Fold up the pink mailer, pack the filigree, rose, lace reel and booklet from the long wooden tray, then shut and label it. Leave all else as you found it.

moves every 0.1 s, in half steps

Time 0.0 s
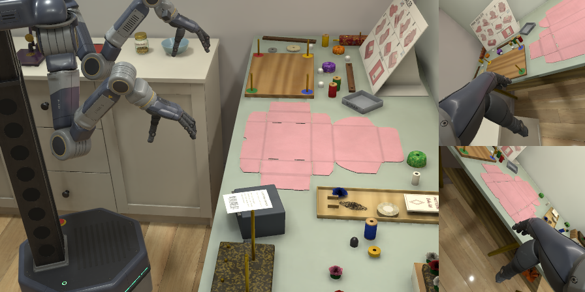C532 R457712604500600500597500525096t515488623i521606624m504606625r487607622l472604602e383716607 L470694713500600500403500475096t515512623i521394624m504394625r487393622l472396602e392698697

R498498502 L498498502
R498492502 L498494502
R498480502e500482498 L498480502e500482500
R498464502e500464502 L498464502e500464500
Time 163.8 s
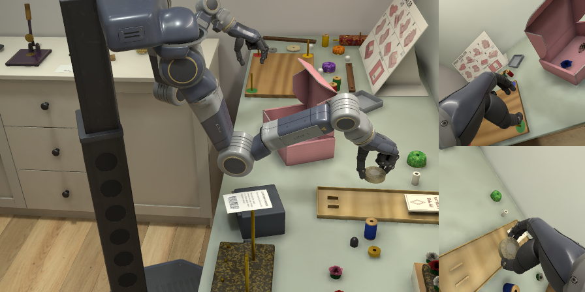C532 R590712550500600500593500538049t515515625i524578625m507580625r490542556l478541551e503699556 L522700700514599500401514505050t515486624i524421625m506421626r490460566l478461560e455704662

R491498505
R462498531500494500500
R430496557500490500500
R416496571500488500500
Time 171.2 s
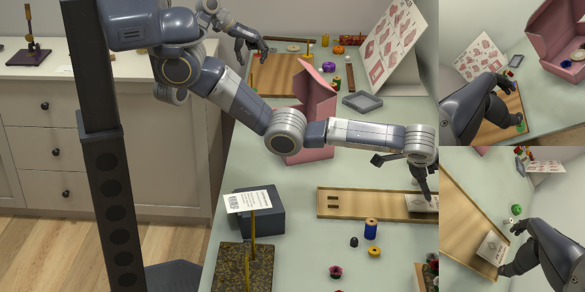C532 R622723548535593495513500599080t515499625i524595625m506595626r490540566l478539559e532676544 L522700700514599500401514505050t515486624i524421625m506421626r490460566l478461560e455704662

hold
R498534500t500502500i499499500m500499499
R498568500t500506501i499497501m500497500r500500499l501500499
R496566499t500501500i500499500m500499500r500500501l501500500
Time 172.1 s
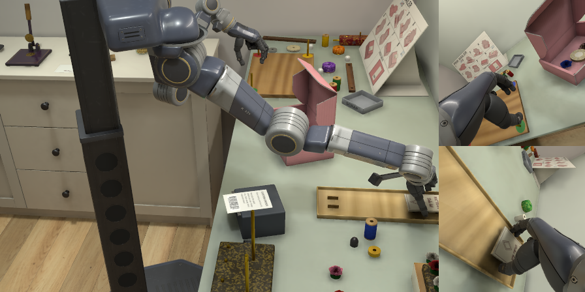C532 R623737548535593495513500599073t515504625i524592626m506591625r490540565l479539559e532675542 L522700700514599500401514505050t515486624i524421625m506421626r490460566l478461560e455704662

Rt500507500i500491500m500495500
Rm500495500
R496498499t500504500i500495500m500495500
Rt500500499i500501500m500499500
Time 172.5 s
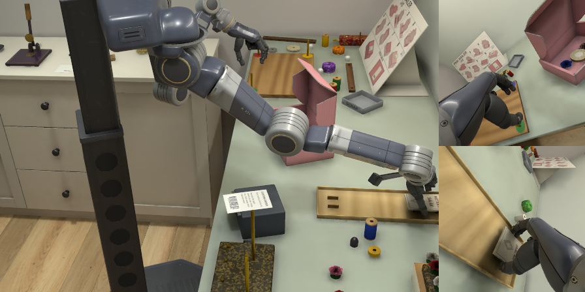C532 R623737548535593495513500599065t515507625i524586626m506587626r490540566l479539560e532675542 L522700700514599500401514505050t515486624i524421625m506421626r490460566l478461560e455704662

Rt500504500i500499500m500497500r500500499l500500499
Rt500510500i500497500m500496499r500500497l501500497
Rt500512500i500495500m500495499
Rt500512500i500494500m500493499r500500497
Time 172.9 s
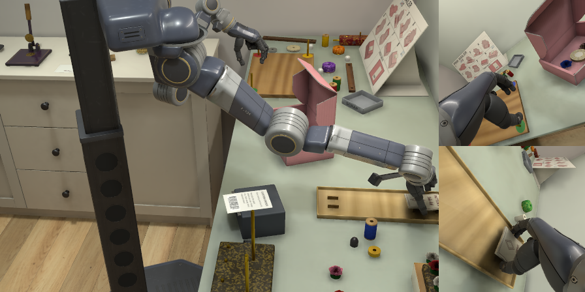C532 R622737548535593495513500599061t515510625i524585626m506586625r490540564l479539557e532675542 L522700700514599500401514505050t515486624i524421625m506421626r490460566l478461560e455704662

Rt500510499i500494500m500491499r500500497l501500498
Ri500493499m500491499l501500498
Rt500506499r500500497l500500498
Rt500503500i500497500m500495500r500500497l500500498
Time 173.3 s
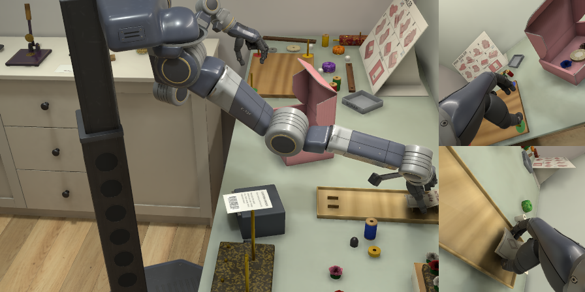C532 R622737548535593495513500599050t516515624i524580625m506580625r491540561l479539555e532675542 L522700700514599500401514505050t515486624i524421625m506421626r490460566l478461560e455704662

Rt499502500i500499500m500498500
Rt499501500r499501499l500501499
Rt500501500i500499500r499502501l500501501
R498496500t500501500i499500500m500498500r499501502
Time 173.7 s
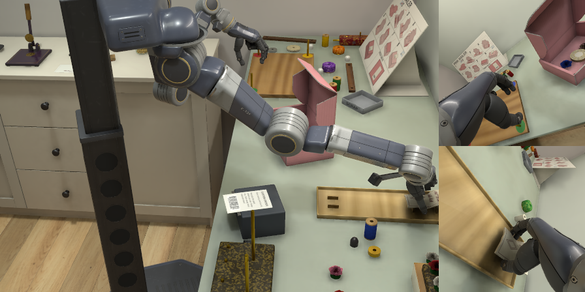C532 R622737548535593495513500599054t515512624i524580625m506581625r490541559l479540554e532675542 L522700700514599500401514505050t515486624i524421625m506421626r490460566l478461560e455704662

Rm500499500r500500503l500500503
Rt500502500
Ri500499500r500500503l500499502
Rt500502500r500500502l501499502
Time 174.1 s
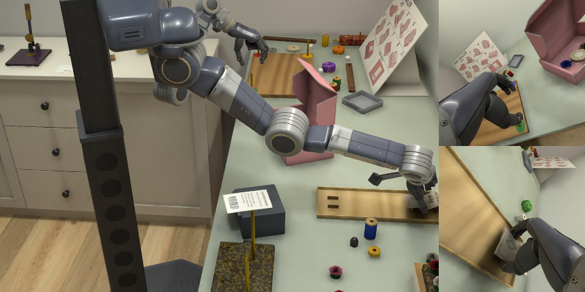C532 R623737547535593495513500599057t515510624i523582625m506582626r490541562l478540556e532675542 L522700700514599500401514505050t515486624i524421625m506421626r490460566l478461560e455704662

R496482499i501499500r500500502
R496452499
R492424501500498500500l500500501
R486406500500496500500r500500501
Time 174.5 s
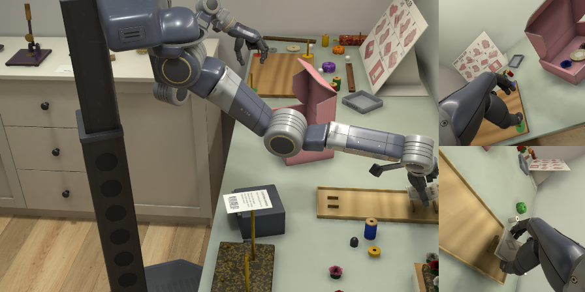C532 R622728547536593496512500599058t515509624i524582625m506582626r490541564l479539558e531677543 L522700700514599500401514505050t515486624i524421625m506421626r490460566l478461560e455704662

R469412508500494500500
R443432521500494500500
R442460523500494500500
R468482514
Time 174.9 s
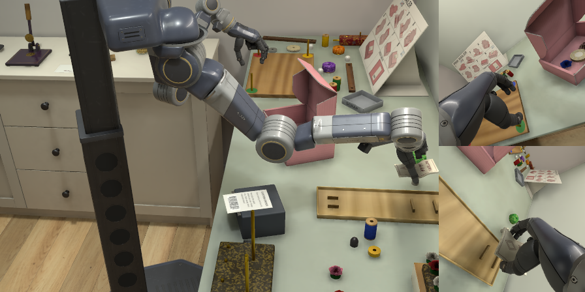C532 R613713550536593497508500600058t515509624i524582625m506582626r490541565l479539559e526683546 L522700700514599500401514505050t515486624i524421625m506421626r490460566l478461560e455704662

hold
hold
hold
hold
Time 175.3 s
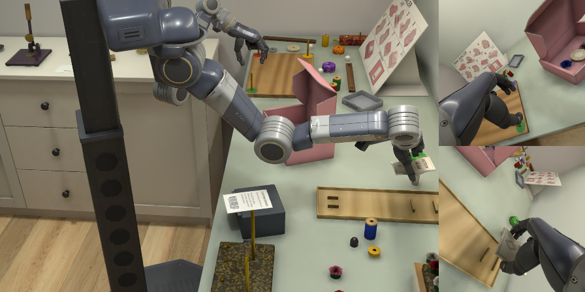C532 R612712551536593497508500600058t515509624i524582625m506582626r490541565l479539559e526683547 L522700700514599500401514505050t515486624i524421625m506421626r490460566l478461560e455704662

R457498518500498500500
R418496539500494500500
R403496549500492500500e433554533
R403496549500494500500
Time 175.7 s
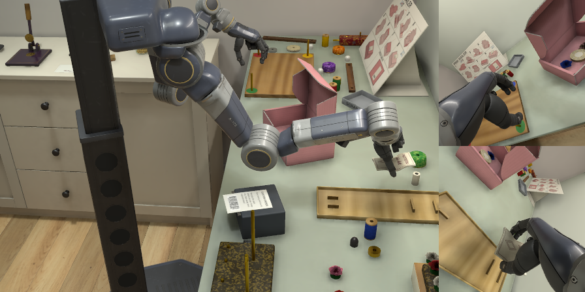C532 R599712558536593498504500600058t515509624i524582625m506582626r490541565l479539559e516692551 L522700700514599500401514505050t515486624i524421625m506421626r490460566l478461560e455704662

R403498548500494502500
R405498548502492502500
R405498548502492500500
R403498548500494500500
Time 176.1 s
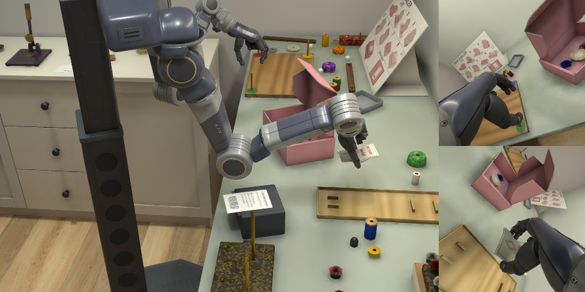C532 R578712568536593500499500600058t515509624i524582625m506582626r490541565l479539559e500700555 L522700700514599500401514505050t515486624i524421625m506421626r490460566l478461560e455704662

R403496549500494502500
R407496550500494502500
R412498555502492500500
R419500564502492500500
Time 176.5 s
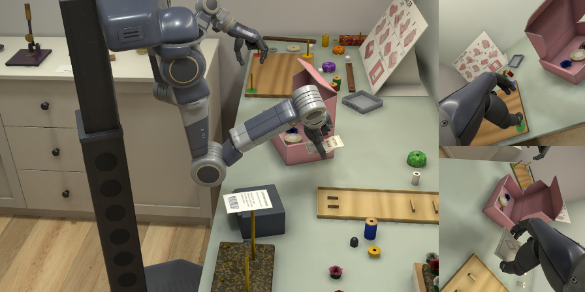C532 R558711580536593502495500600058t515509624i524582625m506582626r490541565l479539559e483705554 L522700701514599499401514505050t515486624i524421625m506421626r490460566l478461560e455704662

R435500578500494500500
R448500588500494500500
R457502593502492502500
R465504596502492500500
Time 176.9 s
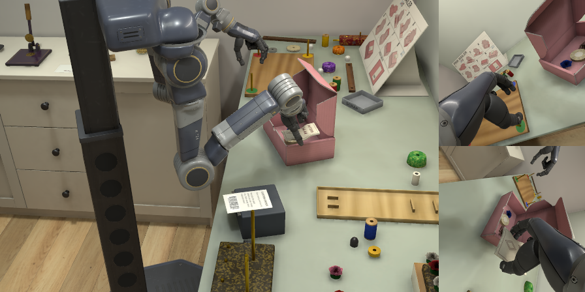C532 R546711599535593503490500599058t515509624i524582625m506582626r490541565l479539559e475706552 L522700701514599499401514505050t515486624i524421625m506421626r490460566l478461560e455704662

R479506600500494500500
R493508600500494500500
R509512600502492500500
R524518594502492500500
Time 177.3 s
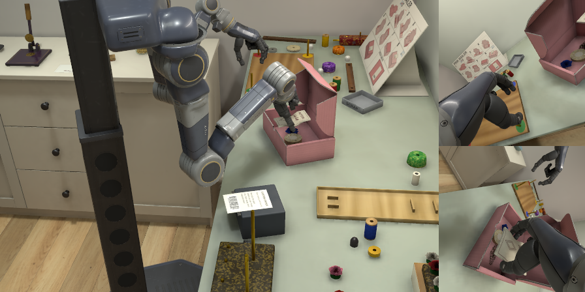C532 R544713621535594505485501599058t515509624i524582625m506582626r490541565l479539559e482705556 L522700701514599500401514505050t515486624i524421625m506421626r490460566l478461560e455704662

R528540576
R525562554502496498500
R517576526
R509580505
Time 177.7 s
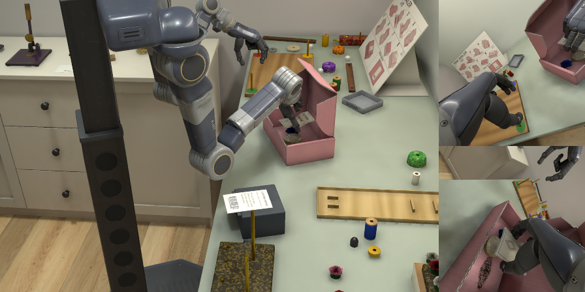C532 R550726634535594506482500598058t515509624i524582625m506582626r490541565l479539559e486704559 L522700701514599499401514505050t515486624i524421625m506421626r490460566l478461560e455704662

R505566495
R503542494t500502500m500498500
R501520496t500501500i499500500m500499500
Rt500499500i500501500m500501500
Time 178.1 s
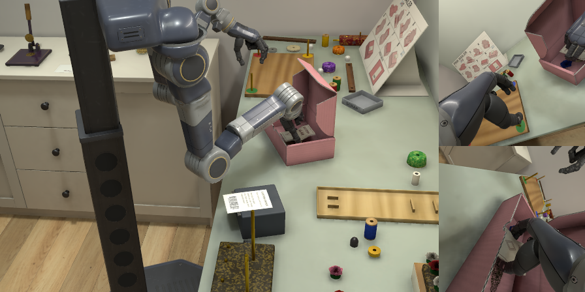C532 R550736634535593507481500598059t515508624i524582625m506583626r490541565l479539559e484704558 L522700701514599499401514505050t515486624i524421625m506421626r490460566l478461560e455704662

Rt500498500i500502500m500502500
Rt500498500i501503500m500503500
hold
Rt500498500i501506500m500505499
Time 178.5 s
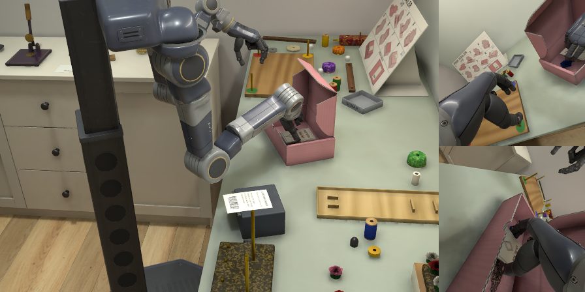C532 R550736634535593507481499598066t515504624i524584625m507586626r490541565l479539559e484704558 L522700701514599499401514505050t515486624i524421625m506421626r490460566l478461560e455704662

Rt500498500i500507500
Ri500507500r500500501l500500501
Rt500501500i500504500m500501500
Rt500498500i500505500m500502500
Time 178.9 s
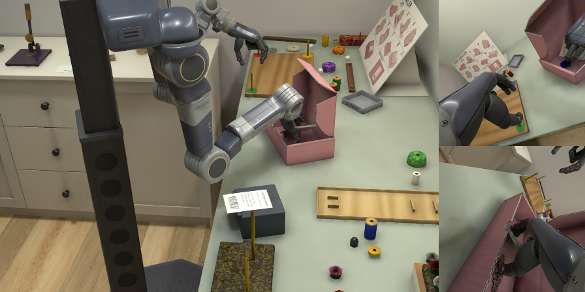C532 R550736634535593507481500598073t515503624i524592625m507590625r490541566l478539559e483705558 L522700701514599499401514505050t515486624i524421625m506421626r490460566l478461560e455704662

hold
hold
Ri500499500
Ri500497500
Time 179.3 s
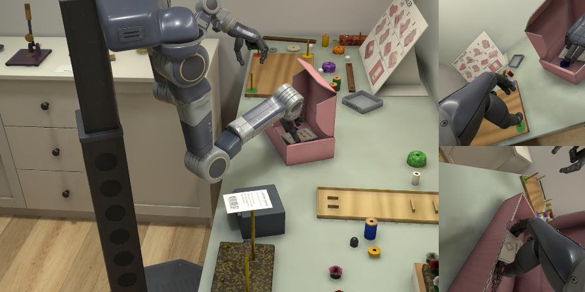C532 R550736634535593507481500598078t515501624i524595625m507592625r490541566l478539560e483705558 L522700701514599499401514505050t515486624i524421625m506421626r490460566l478461560e455704662

hold
hold
hold
hold
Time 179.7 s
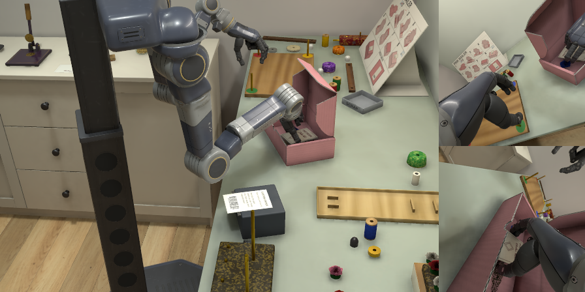C532 R550736634535593507481500598076t515501624i524593625m507592625r490541566l478539560e484705558 L522700701514599499401514505050t515486624i524421625m506421626r490460566l478461560e455704662

R500500498
hold
hold
hold
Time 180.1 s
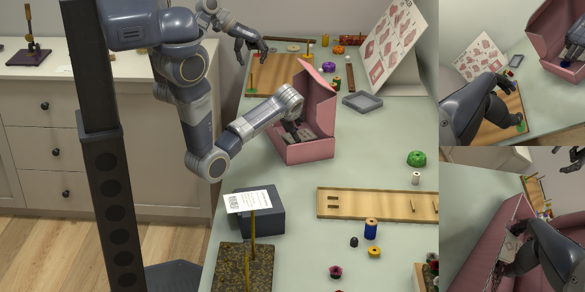C532 R551736634535593507481500598077t515501624i524593625m507592625r490541566l478539560e484704558 L522700701514599499401514505050t515486624i524421625m506421626r490460566l478461560e455704662

R496468497 L514472470497496496500
R490434497t500505500i500494500m500495500 L530446441493494489500
R477414489t500506500i500493500 L536434430494494487500
R463414475502502502500t500506500i500493500m500495500 L534436428494492487500
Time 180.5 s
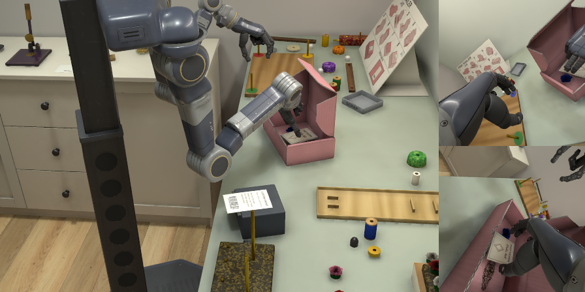C532 R548724633535593507482500598069t515504624i524588625m507589625r490541566l478539560e485704558 L528691691520598496402520501050t515486624i524421625m506421626r490460566l478461560e457704662

R461432444507504509500t500505500i500493500m500495500 L534436430493492489500
R467454415510508513500t500505500i500494500m500495500 L534436430491494489500
R482470397514510518500t500505500i500494500m500495500 L536438430492494487500
R498480391516510518500t500505500i500495500m500495500 L538440430494492487500
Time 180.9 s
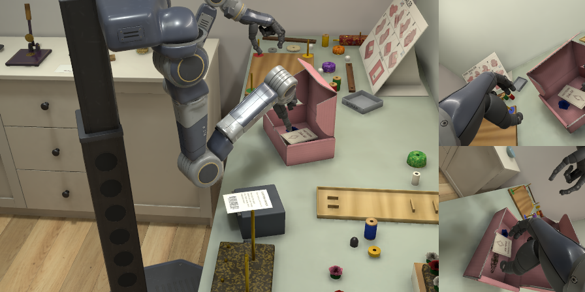C532 R541713618528595512487491599057t515510624i524581625m507583625r490541566l478539560e478705554 L536677676529595492404528494050t515486624i524421625m506421626r490460566l478461560e463702664

R521488392514510518500t500504500i500495500m500495500 L546448429493494489500
R538494396514510518500t500504500i500495500m500495500 L556462431493496491500
R557500405514506518500t500504500i500496500m500495500 L565482434
R571504421513502520500t500504500i500496500m500495500 L571494435501498496500
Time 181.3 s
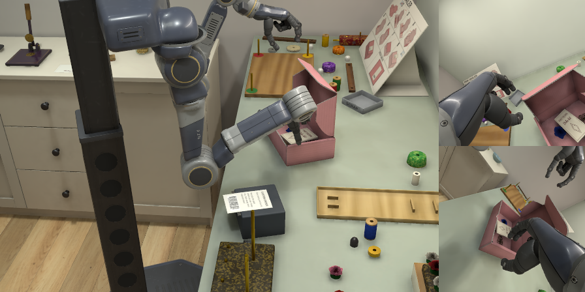C532 R548711596516596522495479598046t515515624i524575625m507577625r490541566l478539560e480705554 L548668660535593490406534489050t515486624i524421625m506421626r490460566l478461560e473699665

R591506454513494522500t500504500i500496500m500496500 L575502435
R603508484513484522500t500504500i500496500m500496500e629462519 L575504437
R601508501512482518500t500504500i500496500m500496500 L570504443
R594508509512482516500t500504500i500496500m500496500 L565504448
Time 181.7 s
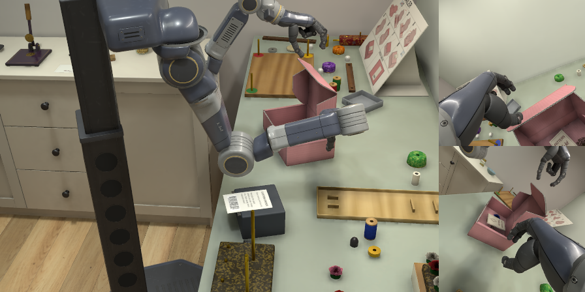C532 R569713590498594533491467594036t515520624i524570625m506572625r490541566l478539560e505698557 L565669647535593491407534489050t515486624i524421625m506421626r490460566l478461560e482695662

R580506507508486513500t500504500i500496500m500496500 L542510459
R564504507507490511500t500504500i500496500m500496500 L514518474
R554506507505490509500t500504500i500496500m500496500 L496524483
R552506507505490509500t500504500i500496500m500496500 L492526487
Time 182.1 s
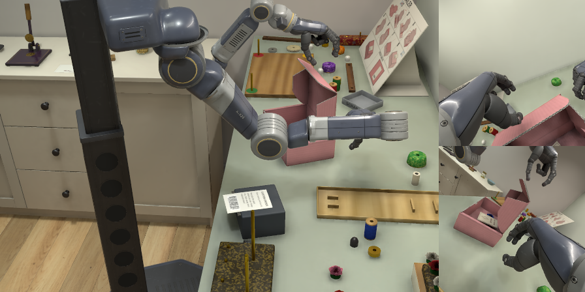C532 R585714592486591538485460590027t515524624i524565625m506567625r490541566l478539560e525684555 L571673640536593491407535489050t515486624i524421625m506421626r490460566l478461560e483695660

R536504505505494507500t500504500i500496500m500496500 L493520491498500498500
R514502500502498502500t500504500i500496500m500496500
Rt500505500i500496500m500496500
Rt500505500i500496500m500496500
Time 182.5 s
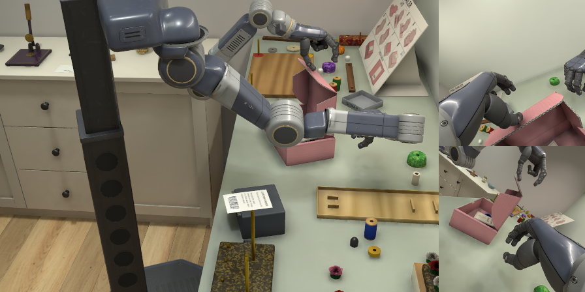C532 R590715592482590539483458589017t515529624i524560625m506562625r490541566l478539560e532676554 L571676638536593490407535489050t515486624i524421625m506421626r490460566l478461560e480697659

Rt500505500i500496500m500496500
Rt500504500i500496500m500496500
Rt500505500i500496500m500496500
R496498503t500505500i500496500m500495500 L497500504
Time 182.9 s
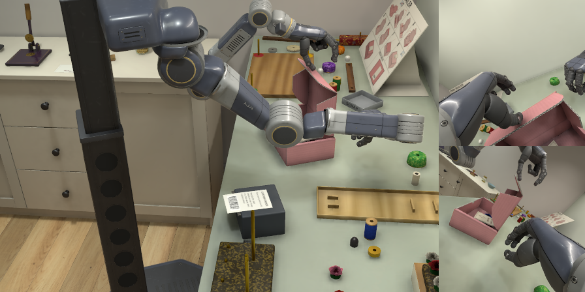C532 R590715592482590539483458589007t515534624i524556625m506557625r490541566l478539560e532677554 L571676639536593490407535489050t515486624i524421625m506421626r490460566l478461560e480697659

Rt500505500i500496500m500495500
R496498503t500505500i500496500m500495500
R496498501t500505500m500496500
Rt500505500
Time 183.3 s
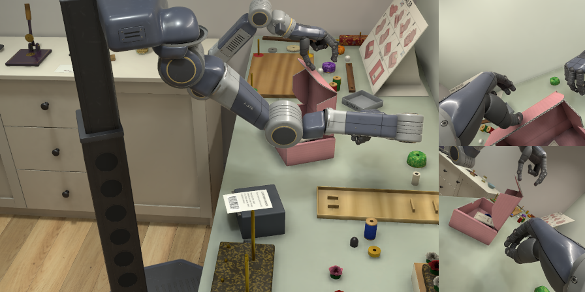C532 R589715593482590539483458589000t515540625i524551625m506551625r490541566l478539560e531677554 L570676639536593490407535489050t515486624i524421625m506421626r490460566l478461560e480697659

Rt500509497i498495498m499496498r500500499l501500499 L490504499499500504500
Rt502520492i497490496m499490495r500500497l501500497 L467524494498500514500
Rt502520491i497489496 L445542487497500524500
Rt501510496i498494498m500495498r500500497 L434554483498500532500
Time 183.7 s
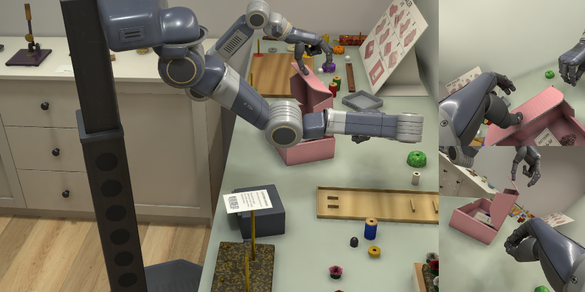C532 R589715593482590539483458589000t515544624i524550625m507549625r490541563l479539557e531677554 L564681638527596489404526488049t515485624i524421625m506421626r490460566l478461560e477698658

R495502509t500502500i499499500m499499500r500500497l501500497 L435554485498502532500
R488518545t500501499m499500500 L453546490496502530500t500501501
R481532582i500499500r500501498l500501498 L469538494496500528500
R477538598r500501500l500501500 L476536497497500526500t500502501
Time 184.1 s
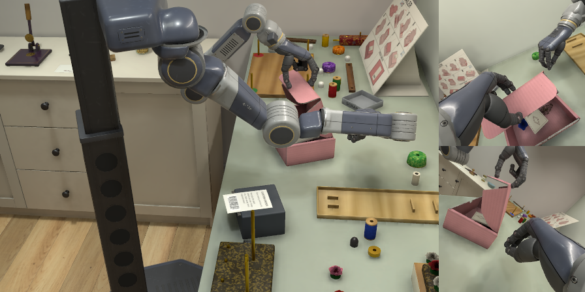C532 R587719602482590539483458589000t515542624i524551626m506550625r490541561l479539555e530679558 L553691635505599487401504489050t515485625i524421625m506421626r490460566l478461560e475699657

R477538598i500498499 L474538497497500520500t500505500i500496500m500495500
R473536595t500504499 L469542494500500500500t500505500i500495500
R465534592 L463548491502500482500t499506500i500494500m500494500
R456532591m500499499 L469546494502500484500t499508500i500493500m500493500
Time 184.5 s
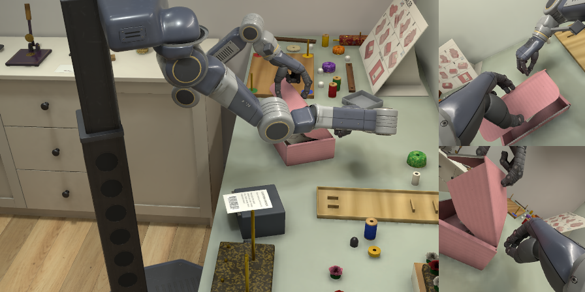C532 R582727623481590539483458589000t515542624i524550625m506550625r490541561l479540555e526681567 L547700633503599486401501489060t515491625i524416625m506416626r490460566l478461560e465703656

R455526581 L478542495501500492500t499508499i500495500m500495500
R472516545 L488538496501500492500t500509499i500495500m500494500
R492504513i499498499m500498499 L494530497501500492500t500507499m500496500
L496516497m500496499
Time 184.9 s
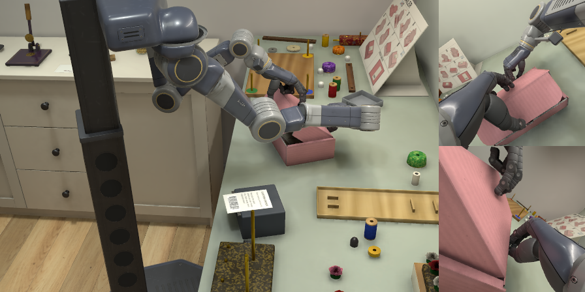C532 R576731634482590539483458589000t515542624i524550625m506550625r490541561l479540555e522684572 L544708633508599487401507489076t515501624i524409626m506409626r490460566l478461560e452705655

Lm500499500
Lt500498500m500501500
Lt500491501i500503500m500504500r500500499l501500499
Lt500489501m500504500r500500497l501500497
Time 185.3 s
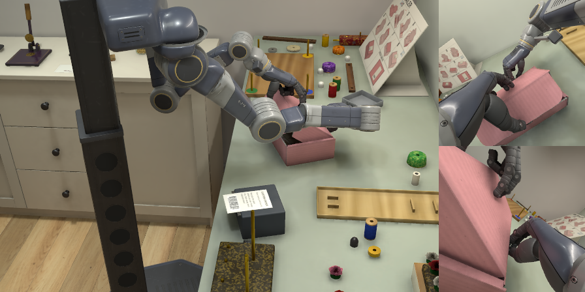C532 R576731634482590539483458589000t515542624i524550625m506550625r490541561l479540555e522684572 L544709633509599487401507489077t515501624i524409626m506409625r490460566l479461560e452705655

L498500500i499504500m500504500
R498498498 Li499504500m500505500r500500497
R499498496 Lm500504500r500500497l500500498
Rm500499500 Lt500496500i500502500m500503500l500500498
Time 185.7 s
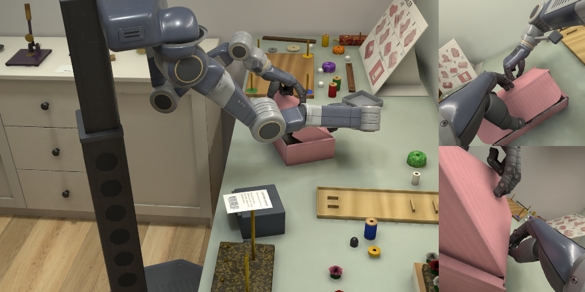C532 R576731634482590539483458589000t515542624i524551625m506550625r490541561l479540555e522684571 L544709633509599487401508489072t515497624i524410625m506409625r490460562l479461557e451705655

Lt500497500r500499498l500499498
R498498500m500498499 Lt500498500i500501500m500502500
Rm500498499 Lt500499500r500499501l500500501
L502510500i500501500m500501500r500500502
R494498497 L510522501t500499500l500501502
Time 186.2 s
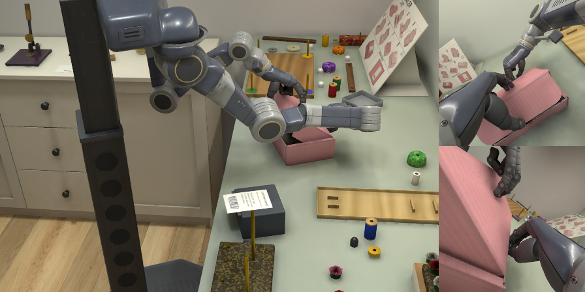C532 R576731634482590539483458589000t515542624i524551625m506550625r490541561l479540555e522684571 L544710633509599487401508489074t515499624i524410625m506409625r490459561l478460556e451705655

L516526502r500500502
L518522504i500499500r500500502l501500502
L518518504
L514518504500498500500t500496500
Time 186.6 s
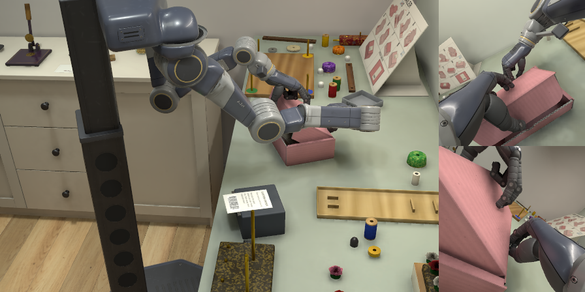C532 R576731633482590539483458589000t515542624i524551625m506550625r490541561l479540555e521684571 L547714633510599487401508489077t515501624i524410625m506409625r490459564l479461558e452705655

L508518503501498496500t500498500m500501500
L502520500501500490500t500501500i500501500m500499500r500500499l499500499
L496524499502500486500t500502500i500499500m500498500
Rt501503499 L494522499502500486500t500503500i500497500m500497500
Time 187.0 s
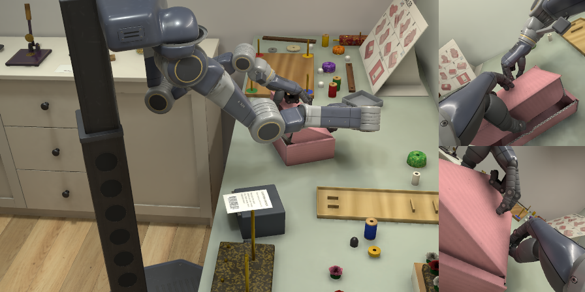C532 R576731633482590539483458589000t515542624i524551625m506550625r490541561l479540555e521684571 L548717633516598488402515489080t515503624i524410625m507407625r490459563l478461557e446705654

L496516499501500490500t500502500m500497500
L498510500i500497500
hold
hold
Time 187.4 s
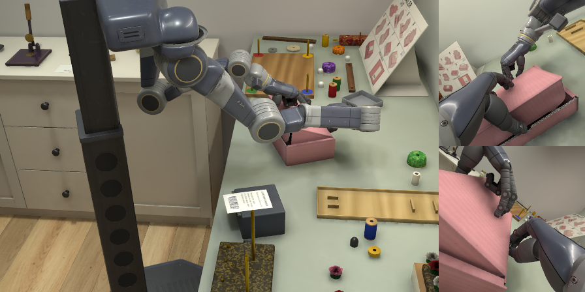C532 R576731633482590539483458589000t515542624i524551625m506550625r490541561l479540555e521684571 L548719633521597488403519489087t515508623i524407625m507405625r490460563l478461557e442705654

Li500498500m500499501
L498500500499500508500t500499501i500496500m500497501
R497494496 L496500497498498516500t499500501i500492500m500496501r500500501
R505468476496506499500 L496502497498498514500t499497501r500500502l501500501
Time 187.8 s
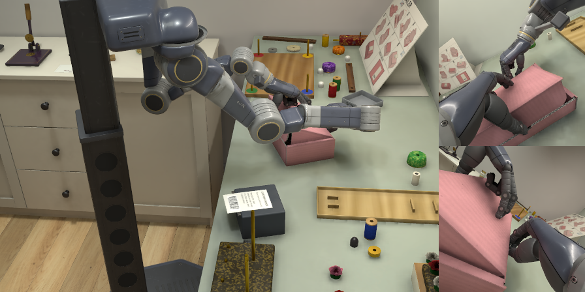C532 R576731633482590539483458589000t515542624i524551625m506550625r490541561l479540555e521684571 L547719633516598488402514488093t515510623i524403625m507401625r490460563l478461557e445705654

R512438457492514499500 L494506497499500510500t500497501i499493499m499497500
R497424447490518497500 L490506497499500508500t500497501i500499500r500500502l501500502
R473430448490518497500 L490508497499500510500t500500501i500499501m499498501
R448444455490516499500 L494508497498502512500i500501501
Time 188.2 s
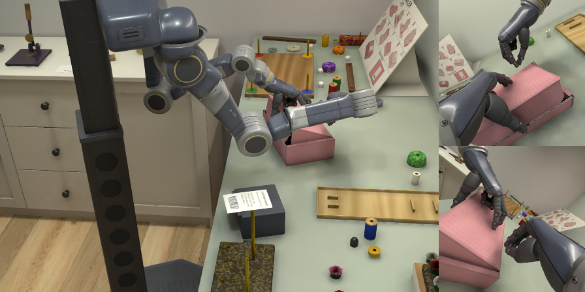C532 R574715621489593534495465594000t515542624i524551625m506550625r490541561l479540555e513692568 L546719633511599487401509488096t514508624i524396625m506394624r490460566l479461559e447705654

R428460462490516499500 L494510497498502514500t500502500i500500501m500501502
R415478470490516499500 L494512497498500514500
R408492478490516499500 L494514497498500514500t501502499
R408504482490516499500 L496510497498500514500
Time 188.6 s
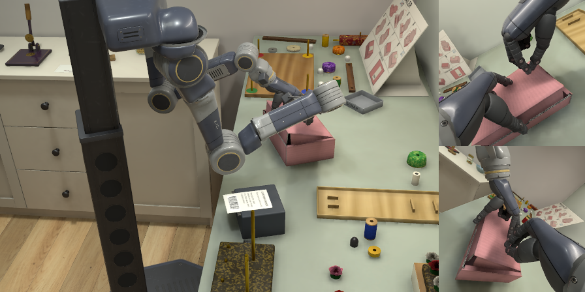C532 R555711615494596528507473596000t515542624i524551625m506550625r490541561l479540555e495701563 L546719633504599487401503488096t515509624i524398626m506393625r490460566l479461559e450705655

R416516483492514499500 L496510497498500512500i500498499m500504501
R445534489494508499500 Lt500501500
R476548495 L496506497499502506500i500497499m500505501
R494542499 Lm500506501
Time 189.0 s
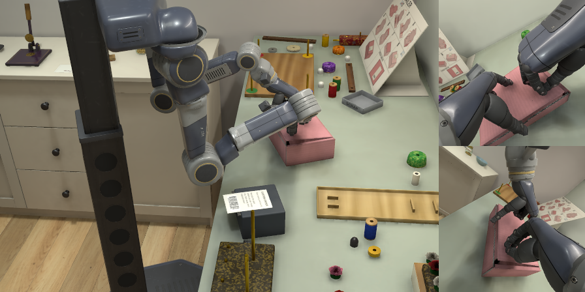C532 R545719613496597524512476596000t516542624i524551625m506550625r490541561l479540555e480705556 L545720632500599486401499488096t515511623i523399626m506394625r490460566l479461559e452705655

R498528500 Lm500506501
R498520500 L498490502
R498518500t501508497i499495498m500496498 L498480502m500499500
Rt501511496i498494498m499495498r499501498l500501498
